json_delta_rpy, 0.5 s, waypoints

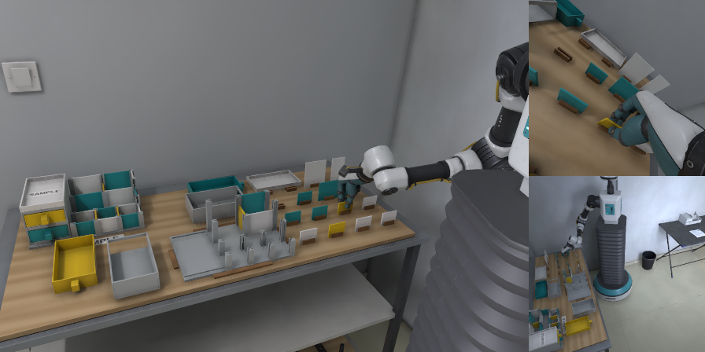R 282 -458 53, 0 -1 -100, 41 -91 0, 1, tips 15 37 125, 24 53 126, 7 53 125, -10 40 66, -21 39 59. Base. Camera 535 656 692, 1 -90 -44, -100 -3 3

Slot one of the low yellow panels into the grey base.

{"arm": {"position": {"x": 0.5, "y": 1.0, "z": 20.9}, "rotation": {"roll": 0.3, "pitch": 0.0, "yaw": 0.1}, "grip": 0.00, "thumb": {"thumb_x": 2.1, "thumb_y": 17.2, "thumb_z": -5.9}, "index": {"index_x": -1.4, "index_y": -4.7, "index_z": -3.1}, "middle": {"middle_x": -1.1, "middle_y": -6.8, "middle_z": -3.9}, "ring": {"ring_x": 0.1, "ring_y": 0.1, "ring_z": -5.9}, "little": {"little_x": 1.0, "little_y": 0.7, "little_z": -4.9}}, "base": {"forward": -0.2, "left": -0.3, "turn_left": 0.0}}
